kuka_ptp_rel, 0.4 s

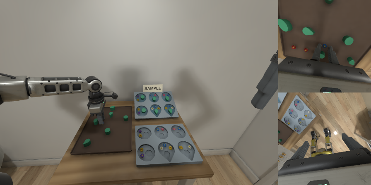R joints 140 37 -102 102 -47 101 -115, 344 -138 334, 0 0 -100, 0 -100 0, 110. L joints 109 75 -121 102 92 -77 -32, 404 402 33, 0 0 -100, -85 -53 0, 23. Torso joints 332. Base. Camera 121 40 431, 78 39 -49, 44 -90 0

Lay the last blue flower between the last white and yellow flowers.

L: PTP_REL {A1 -1.78, A2 -0.40, A3 -0.40, A4 -0.45, A5 -0.64, A6 2.04, A7 0.07}
